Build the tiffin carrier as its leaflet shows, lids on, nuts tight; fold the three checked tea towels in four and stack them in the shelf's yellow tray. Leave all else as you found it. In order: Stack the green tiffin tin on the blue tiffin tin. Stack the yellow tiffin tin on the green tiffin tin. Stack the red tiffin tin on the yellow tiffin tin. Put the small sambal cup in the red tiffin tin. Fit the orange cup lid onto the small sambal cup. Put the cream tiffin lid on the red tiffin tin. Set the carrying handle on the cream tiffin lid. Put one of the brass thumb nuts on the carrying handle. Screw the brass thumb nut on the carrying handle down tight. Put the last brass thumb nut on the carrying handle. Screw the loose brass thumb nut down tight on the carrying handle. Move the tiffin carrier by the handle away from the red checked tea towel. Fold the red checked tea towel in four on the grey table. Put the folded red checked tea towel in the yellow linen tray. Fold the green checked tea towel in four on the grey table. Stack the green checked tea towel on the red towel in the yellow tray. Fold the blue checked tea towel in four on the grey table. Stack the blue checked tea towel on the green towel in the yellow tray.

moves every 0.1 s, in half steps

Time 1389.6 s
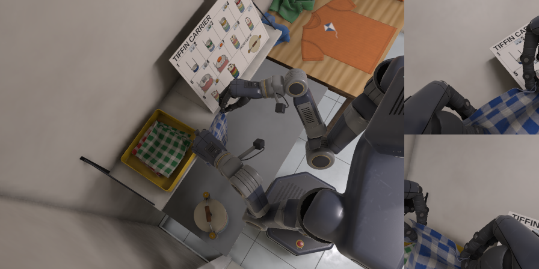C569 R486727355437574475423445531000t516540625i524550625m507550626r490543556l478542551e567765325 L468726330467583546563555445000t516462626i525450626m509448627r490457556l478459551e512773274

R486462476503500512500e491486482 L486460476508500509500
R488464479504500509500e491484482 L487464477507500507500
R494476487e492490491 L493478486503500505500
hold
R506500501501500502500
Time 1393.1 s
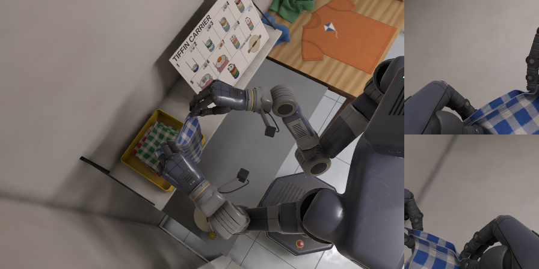C569 R468684334411543486455412518000t516540625i524550625m507550626r490543556l478542551e558752316 L451684309442547567536588469000t516462626i525450626m509448627r490457556l478459551e493760268

R492476496504500509500 L492476496507500507500
R492480498504500509500 L491478497504500507500
R491484501503500508500 L490482499504500507500
R489486502502500506500 L489486502
R489490505501500504500 L489492505504500502500
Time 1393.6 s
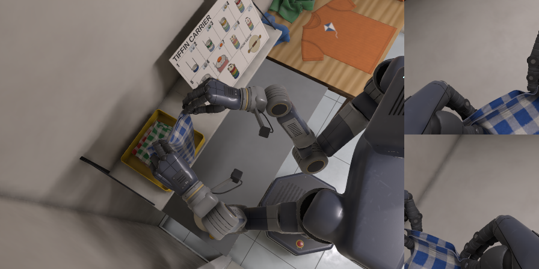C569 R464679334408537487461409516000t516540625i524550625m507550626r490543556l478542551e555751318 L447679309440541569532591473000t516462626i525450626m509449627r490457556l478459551e491758269

R487494506501500504500 L487494506503500505500
R487496509501500504500 L487496506
R487496509e493496504 L488496508502500503500m496514493
R488496510502500503500e493494504 L487498509
R488498508e493498507 L487500509
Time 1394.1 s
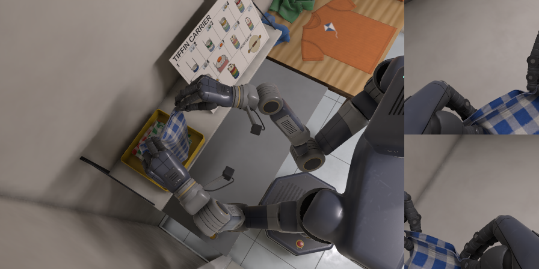C569 R459678336407534487464408514000t516540625i524550625m507550626r490543556l478542551e553750320 L442679311439538570529592475000t516462626i524450626m509449627r490457556l478459551e492759270

R488500510 L488498508501500502500
R488498510499500503500 L489498509
R491500508 L491498508501500502500
R496500505 L494498506
R499498503 L499498503
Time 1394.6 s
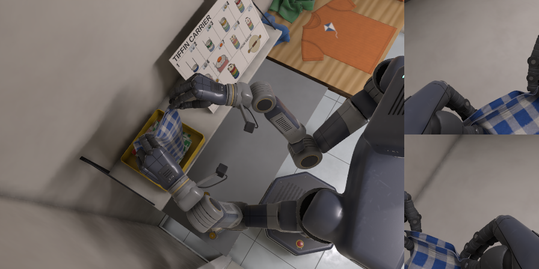C569 R456679338407534487465408515000t516540625i524550625m507550626r490543556l478542551e552750322 L438679313439537570529593475000t516462626i524450626m509449627r490457556l478459551e492759272

R504498502 L503498501
hold
hold
hold
hold
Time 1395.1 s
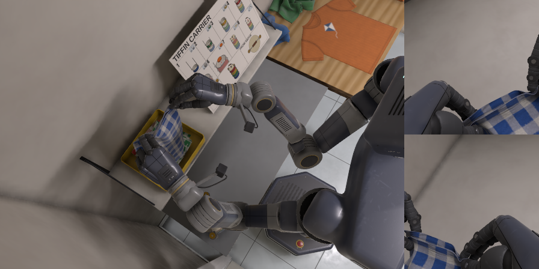C569 R456679338407533487465408515000t516540625i524550625m507550626r490543556l478542551e552750322 L438679313439537570528593475000t516462626i524450626m509449627r490457556l478459551e492759272

R505498504 L506498501
L507498503
R507496503
hold
R506498501
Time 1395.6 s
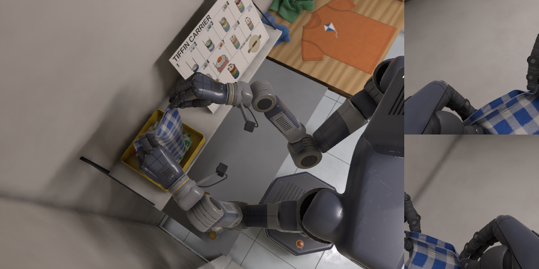C569 R456678338407533487465408515000t516540625i524550625m507550626r490543556l478542551e551749322 L438679313439537570529593475000t516462626i524450626m509449627r490457556l478459551e492759272

hold
hold
hold
hold
hold
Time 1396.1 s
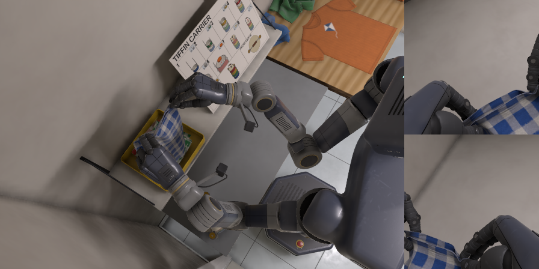C569 R456678338407533487465408515000t516540625i524550625m507550626r490543556l478542551e551750322 L438679313439537570529593475000t516462626i524450626m509449627r490457556l478459551e492759272

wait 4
R504500502 L504500502
R503502505 L502504503
R500504507 L502506506
R500504507 L502506506
R500504507 L503508505499500498500
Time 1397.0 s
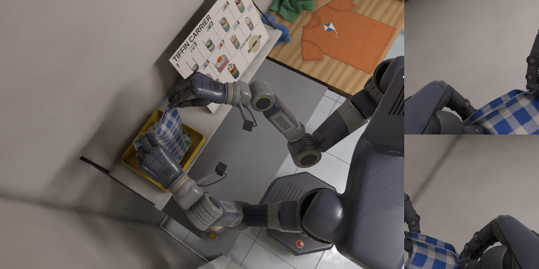C569 R455680339407533487465408515000t516540625i524550625m507550626r490543556l478542551e551750323 L438680314439537570529593475000t516462626i524450626m509449627r490457556l478459551e493760272

R500504507499500498500 L503508505
R502506506 L502508503
R502506506 L501508504
R502508506501502497500 L502510503499500498500
R502508506 L502510503
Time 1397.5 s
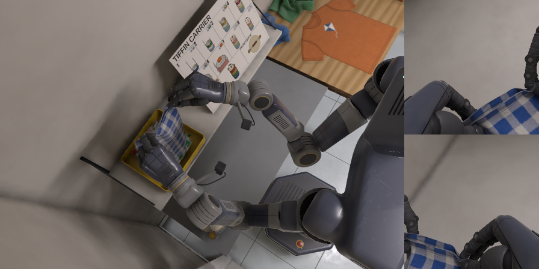C569 R454682341407535487463408515000t516540625i524550625m507550626r490543556l478542551e551751324 L437684315440539570530592475000t516462626i524450626m509449627r490457556l478459551e495762272

R503510505499500498500 L502510503499500498500
R502512503 L502512503497500499500
R502512503499500498500 L504512502497500499500
R502512503 L503512501499500498500
R504512502499500498500 L503512501498500497500
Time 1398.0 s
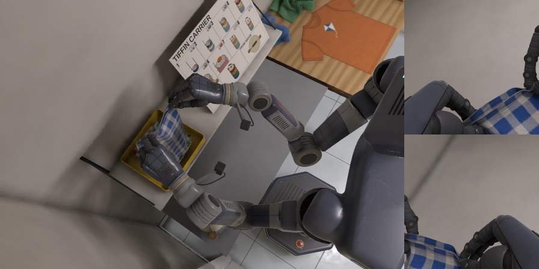C569 R453686341408537487462409516000t516540625i524550625m507550626r490543556l478542551e552752325 L437687316440541569532591473000t516462626i524450626m509449627r490457556l478459551e497763272

R504514502499500496500 L501514502
R501514502499500496500 L501512502498500497500
R501512504498500497500 L501512504498500497500
R497512507498500497500 L499512506496500498500
R496512508498500494500 L496512508495500496500
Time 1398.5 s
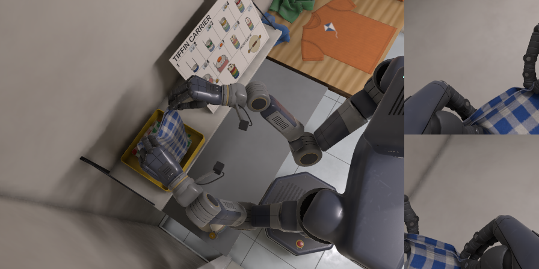C569 R453689342409540486458411517000t516540625i524550625m507550626r490543556l478542551e553753325 L436691316441544568534589471000t516462626i524450626m509449627r490457556l478459551e499765272

R494512509498500494500 L493510507495500496500
R494510509497500495500 L491510508496500493500
R491510508496500493500 L491510508496500493500
R491510508497500492500 L494510509495500496500
R494510509497500492500 L494510509494500494500
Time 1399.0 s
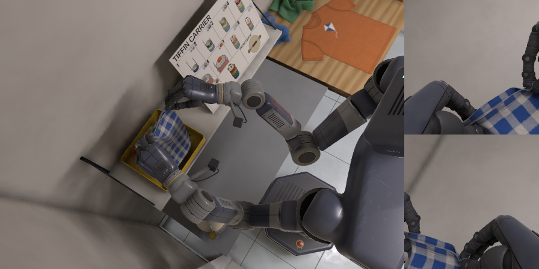C569 R449693344412546485452415520000t516540625i524550625m507550626r490543556l478542551e551752326 L432695319444551565539586466000t516462626i524450626m509449627r490457556l478459551e497764272

R494510509497500492500 L491510508494500494500
R492510510498500494500 L491510508496500493500
R492510510498500494500 L492510510496500493500
R492510510497500492500 L492508510495500496500
R492512510497500492500 L491510508495500496500
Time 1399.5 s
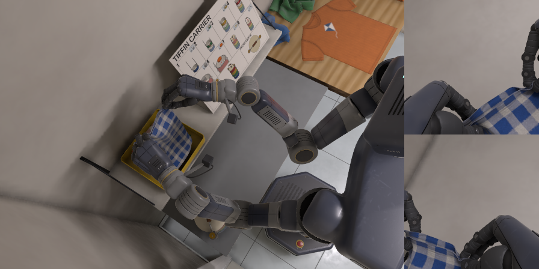C569 R446697347416552483446419522000t516540625i524550625m507550626r490543556l478542551e549750326 L429699321447557563544582462000t516462626i524450626m509449627r490457556l478459551e496762273

R491512508497502492500 L493512507494500494500
R492510510497502495500 L493510507494500494500
R494510509497500495500e493490500 L491510508496500493500
R494512509497500492500e492488498 L492510510496500493500
R493512507497500492500 L494512509495500496500
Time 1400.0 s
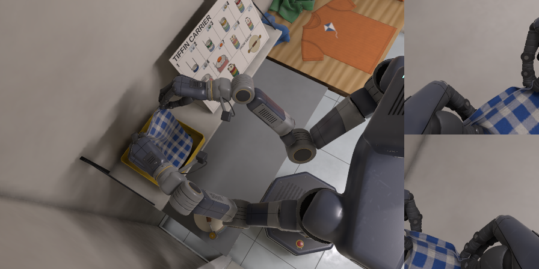C569 R443701349419557482441423524000t516540625i524550625m507550626r490543556l478542551e548747326 L426703323451563560548577458000t516462626i525450626m509449627r490457556l478459551e494760273

R492512510497500492500 L494512509495500496500
R492512510497500492500 L492512510496500493500
R494512509498500494500 L491510508496500493500
R494512509498500494500 L493510507494500494500
R491512508497500492500 L493512507494500494500
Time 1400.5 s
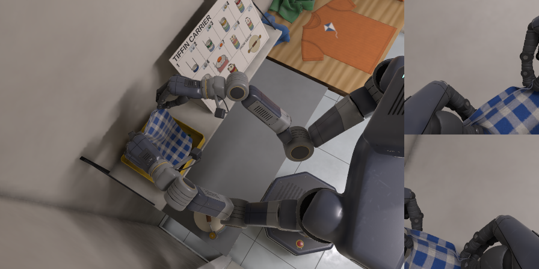C569 R439705351424562480435428526000t516540625i524550625m507550626r490543556l478542551e546745328 L423707325454569556553572455000t516462626i525450626m509449627r490457556l478459551e492759274

R492510510496500493500 L494512509495500496500
R494512509498500494500 L492512510495500496500
R494512509498500494500 L491510508496500493500
R494512509497500492500 L493510507496500493500
R494510509 L494510509495500496500
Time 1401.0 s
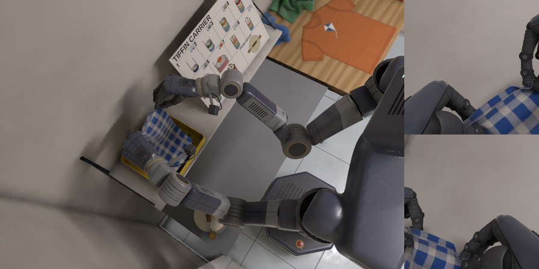C569 R436709353428566479431433528000t516540625i524551625m507550626r490543556l478542551e544743329 L419711327458574553556567451000t516462626i525450626m509449627r490457556l478459551e491757274

R494508506497500495500 L496508508495500496500
R496506505 L498506504
R501504504498500497500 L499504503499500498500
L501500502499500498500
hold
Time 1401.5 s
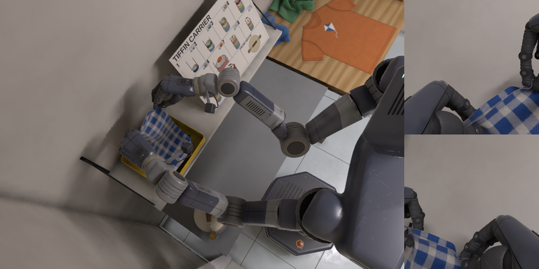C569 R435711354430568477429436529000t516540625i524551625m507550626r490543556l478542551e543742330 L418712328460576552558564450000t516462626i525450626m509449627r490457556l478459551e490756275

L504498499
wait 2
R503498501
hold
R502498503 L501498502
R499498506 L498496504
R496496508501500497500 L496496508499500498500
